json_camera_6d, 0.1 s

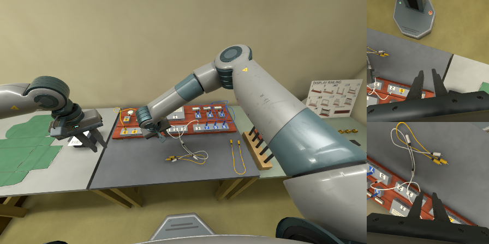R -111 80 700, 11 38 92, -88 46 -9, 26. L -347 103 506, 0 68 73, -87 36 -34, 26. Base. Camera 681, 0 -69 -73
{"right": {"position": [-0.111, 0.080, 0.700], "rotation": [0.454, 0.805, -0.382, -0.885, 0.458, -0.085], "gripper": 0.026}, "left": {"position": [-0.347, 0.103, 0.506], "rotation": [0.489, 0.637, -0.596, -0.872, 0.355, -0.336], "gripper": 0.026}, "base": [0.000, 0.000, 0.000]}

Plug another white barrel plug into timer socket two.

{"right": {"position": [-0.054, 0.107, 0.690], "rotation": [0.533, 0.560, -0.634, -0.800, 0.577, -0.163], "gripper": 0.026}, "left": {"position": [-0.347, 0.103, 0.507], "rotation": [0.489, 0.637, -0.596, -0.873, 0.355, -0.336], "gripper": 0.026}, "base": [0.000, 0.000, 0.000]}
